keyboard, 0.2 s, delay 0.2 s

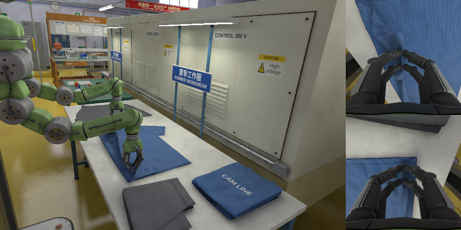R -166 600 932, 0 100 -1, -85 0 -53, 0, tips 18 -8 147, 18 7 147, -18 5 147, -18 -11 147. L -347 545 1377, -1 100 0, 97 1 26, 0, tips 18 4 147, 18 -11 146, -18 -10 147, -18 6 147. Base. Camera 667, 2 33 94, 100 -5 0

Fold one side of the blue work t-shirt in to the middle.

R> d4 f9 w3 L> d11 f21 w6 e3
